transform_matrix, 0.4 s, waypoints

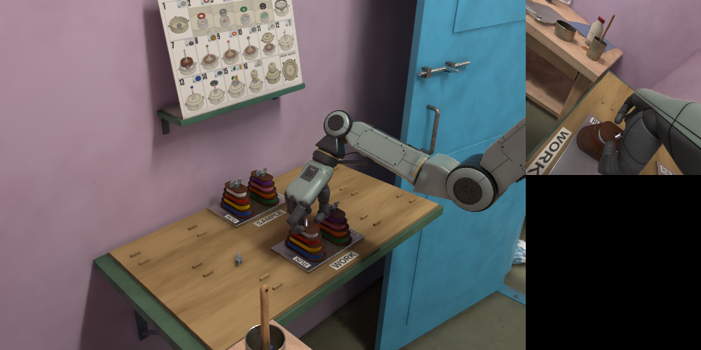R 547 315 97, 1 0 -100, -28 96 0, 25, tips 23 26 129, 22 86 131, 8 53 77, -13 51 68. Base. Camera -330 842 777, 81 -37 -46, -43 -90 -2
matrix: -0.961 -0.276 0.013 0.547 -0.276 0.961 0.003 0.315 -0.013 -0.001 -1.000 0.097; gripper: 0.025; thumb: 0.023 0.026 0.129; index: 0.022 0.086 0.131; middle: 0.008 0.053 0.077; ring: -0.013 0.051 0.068
base: 0.000 0.000 0.000

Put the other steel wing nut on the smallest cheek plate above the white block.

matrix: -0.962 -0.271 0.013 0.548 -0.271 0.963 0.003 0.317 -0.013 -0.001 -1.000 0.112; gripper: 0.020; thumb: 0.022 0.028 0.129; index: 0.023 0.083 0.130; middle: 0.008 0.053 0.090; ring: -0.013 0.048 0.080
